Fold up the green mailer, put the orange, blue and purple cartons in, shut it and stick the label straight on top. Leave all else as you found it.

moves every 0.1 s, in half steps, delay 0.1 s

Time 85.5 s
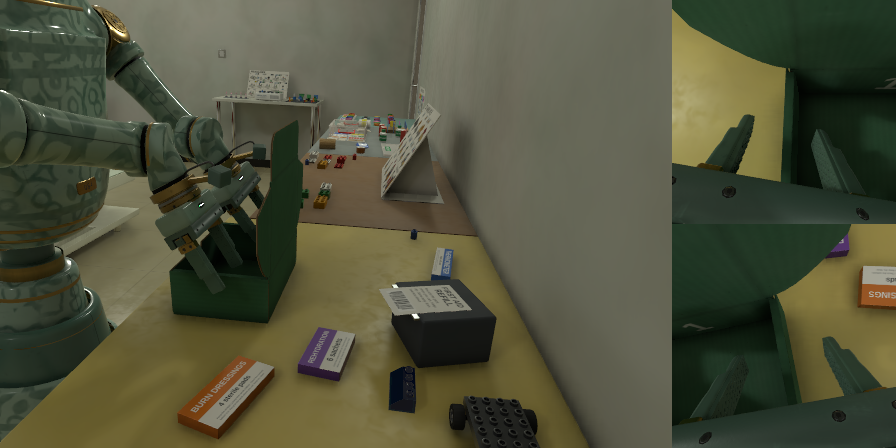C520 R463582406550587497490502400077e401517348 L469583463555583506473525407060e419556527

R488470407491468514500 L519428596508528517500e515480576
R489494386489458518500 L527446620510536523500
R492502383489452518500 L528450627508538524500
R502502393488446521500 L527452630508538524500
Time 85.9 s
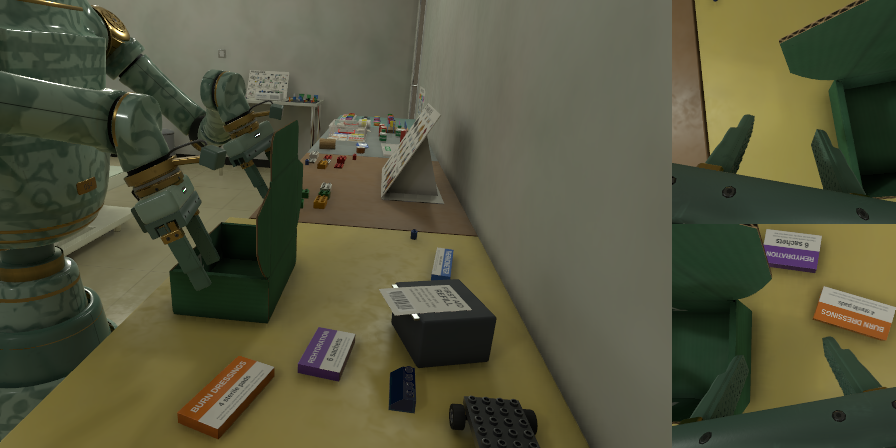C520 R461575387541591502515496401077e389508338 L473569483545589501452525416060e422552539

R510504410485440524500 L526452628508538524500
R520504433485438524500 L526452628508538524500e500446583
R527502450485438524500 L527452630508538524500e500436580
R534502465484438525500 L526452628508538524500e501428574
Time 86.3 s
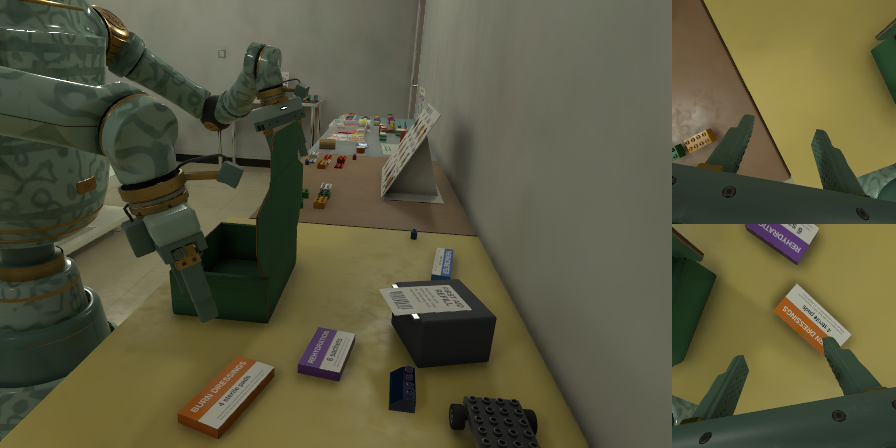C520 R463576370523597507556493417077e385505336 L479559509529596496426519435060e423541560

R537504472482436523500 L527452630510538523500e502422566
R536520478484440522500 L526452628508538521500e501420554
R532542479486446521500 L525452626508538521500e502418543
R519568486490466513500 L523456620508536521500e507420530
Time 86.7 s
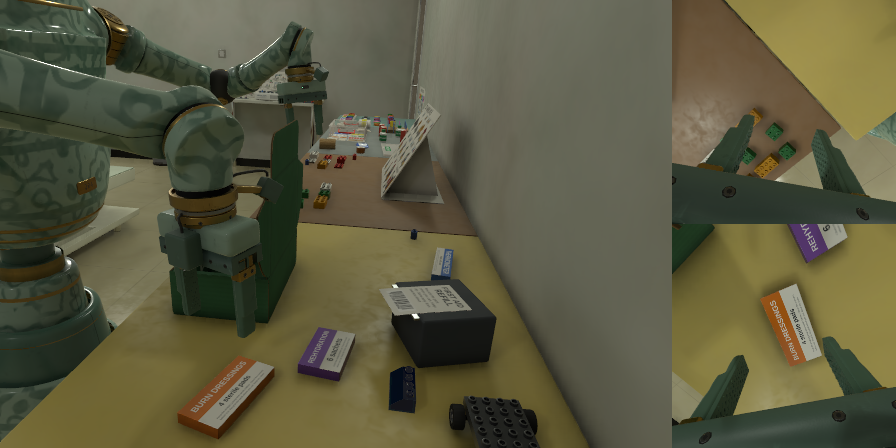C520 R471579364504600503587498450077e399506344 L486549537511599497409509460060e424525574

R505580494 L519462606507530520500e508430517
R498556497497498500500 L511474564506518511500e508454507
R499520498 L502488523
L498500501502502499500
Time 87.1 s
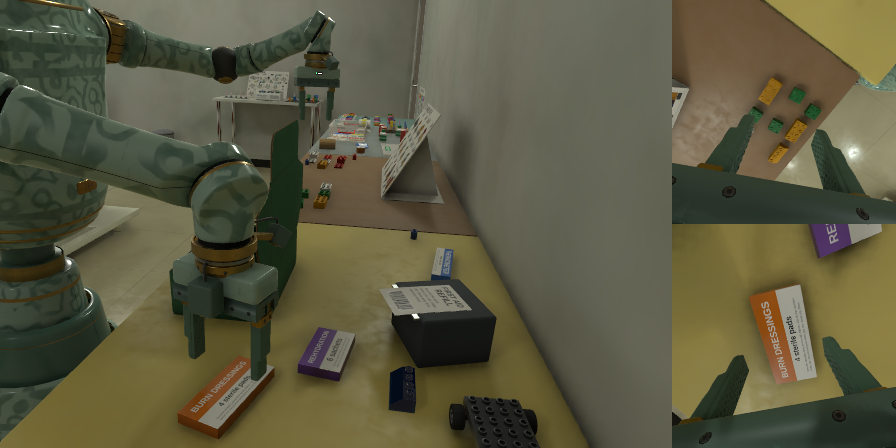C520 R473592362499600500592501460077e405513350 L490543555500600500403500477060e425511578

hold
R498500501
hold
hold
R499520498
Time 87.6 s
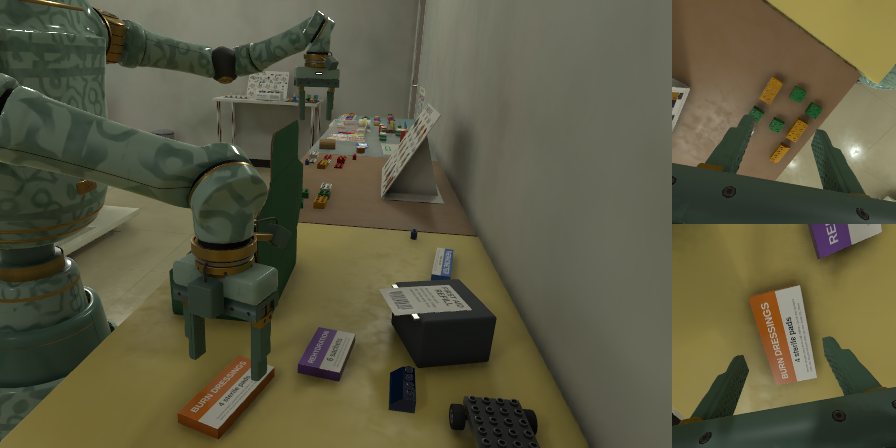C520 R473592363500600499591500460077e405513350 L489543555500600500403500478060e425511578

R500540497
R502548496500498500500
R502542496
R499524498
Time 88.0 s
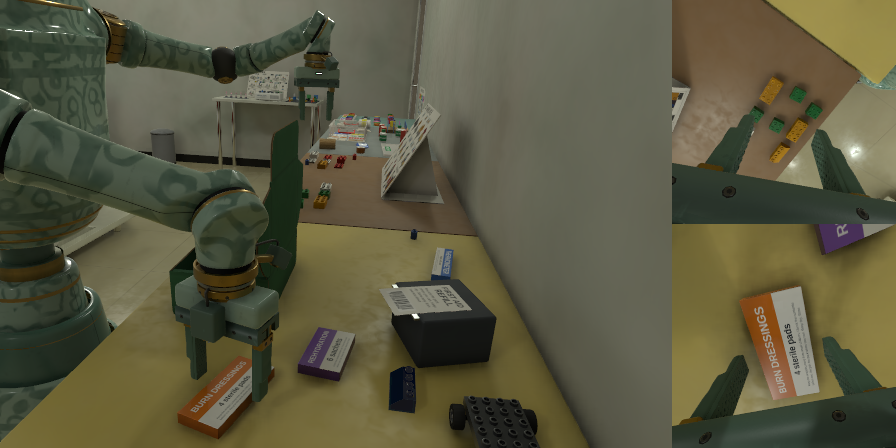C520 R473600362499600500592500460077e407517353 L490543554500600500403500478060e425511578

hold
R500500500
hold
hold
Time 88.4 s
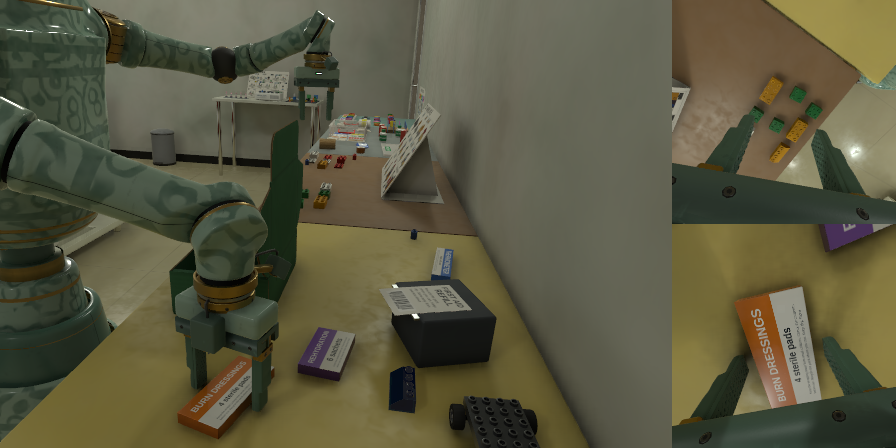C520 R473602362500600499592500460077e407519354 L489543554500600500403500478060e425511578

R500498500500500500475
hold
hold
hold
hold
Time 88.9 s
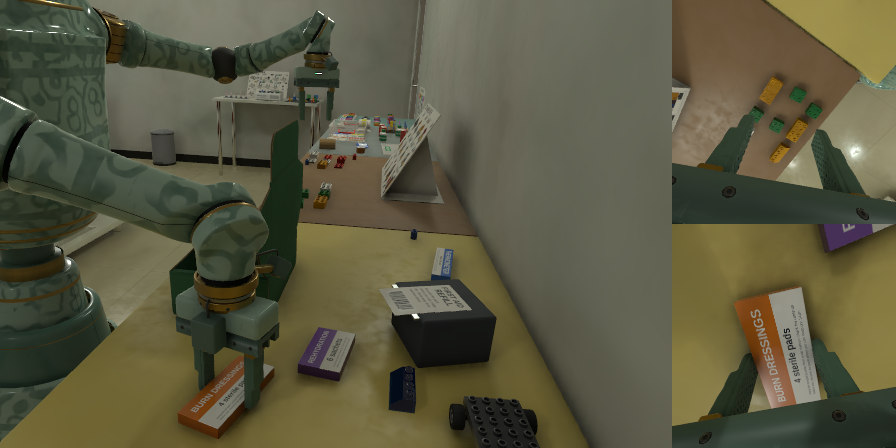C520 R473602362499600500592500460055e407519354 L490543554500600500403500478060e425511578

R498498501500500500497
R498498501500500500497
R499496498500500500497
R499486498
R500442500e494464482
R497398502e487442470
R484380509502496499500e477436462
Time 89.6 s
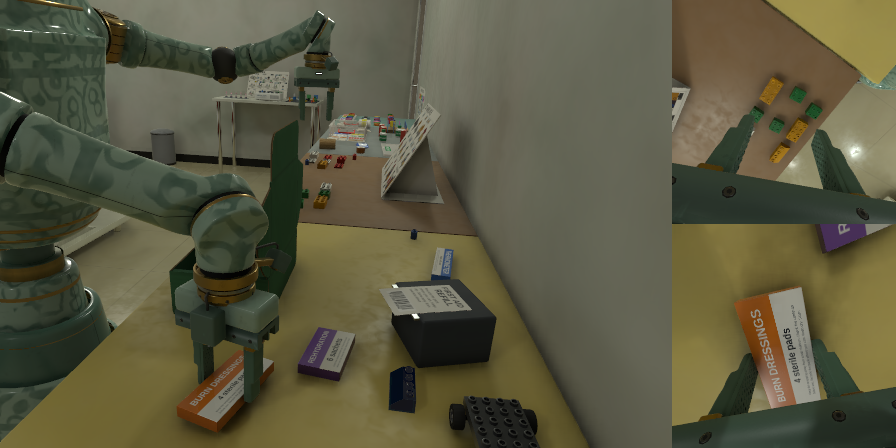C520 R473597362500600499592500460055e406515352 L490543554500600500403500478060e425511578

R466390518501490502500
R439430538501482502500
R418470561501476502500
R428494591501476502500
